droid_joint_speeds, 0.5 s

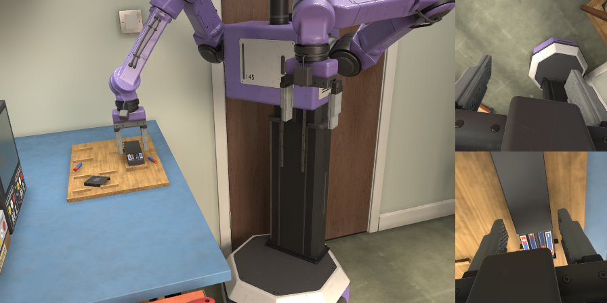R joints 142 -12 -12 111 40 -42 112, 470 -275 55, 0 -1 -100, -80 61 -1, 64. L joints 152 52 35 99 -25 -103 61, 489 326 250, 0 0 -100, 0 -100 0, 94. Torso joints 696. Camera 1266 699 526, -74 -56 -38, -59 80 -4

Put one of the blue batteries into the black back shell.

[-0.38, 0.19, -0.29, -0.73, 0.07, -0.45, 0.48, 0.32, 0.00, 0.00, 0.00, 0.00, 0.00, 0.00, 0.00, 0.00, 0.000]
